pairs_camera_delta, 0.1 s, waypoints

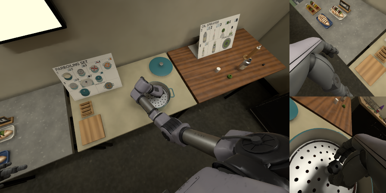R 86 -17 903, 0 41 91, 99 -15 7, 40, tips 15 20 124, 23 74 125, 5 74 125, -11 40 62, -27 38 57. L -468 256 420, 40 6 91, 90 -23 -38, 96, tips 15 12 123, 26 -105 124, 5 -106 125, -16 -106 122, -40 -102 103. Base. Head -35 66. Camera 933, 0 -41 -91

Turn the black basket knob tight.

R: position x=+1 y=+1 z=+1 rotation rx=+0.5 ry=-10.8 rz=-25.0 grip=-1 thumb thumb_x=+0 thumb_y=+0 thumb_z=+0 index index_x=+0 index_y=+1 index_z=+0 middle middle_x=+0 middle_y=-1 middle_z=+0 ring ring_x=+0 ring_y=+0 ring_z=+2 little little_x=+0 little_y=+0 little_z=+2 | L: position x=-1 y=-1 z=+0 rotation rx=+0.1 ry=-0.2 rz=-0.4 thumb thumb_x=+0 thumb_y=+0 thumb_z=+0 index index_x=+0 index_y=+0 index_z=+0 middle middle_x=+0 middle_y=+0 middle_z=+0 | base forward=+0 left=+1 turn_left=+0.0 | head pan=+0.5 tilt=-0.1
